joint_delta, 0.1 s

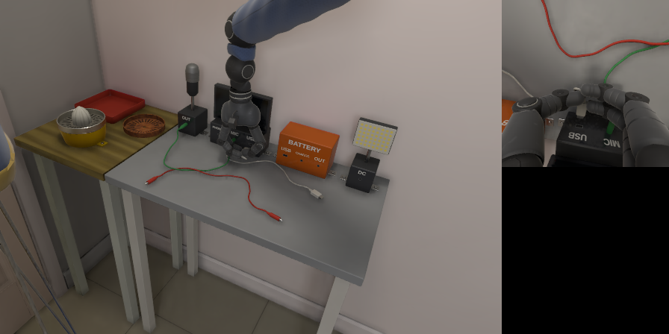R joints 87 14 -117 89 -65 -6 53, 753 -5 837, 4 -6 -100, -39 92 -7, 0, tips 0 -13 159, 15 2 159, -15 13 161. Torso joints 843. Base. Camera 79 -598 1415, 64 52 -57, 67 -74 8

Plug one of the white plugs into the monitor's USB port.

R500499500499500500500500t500508495i500495497m500491495
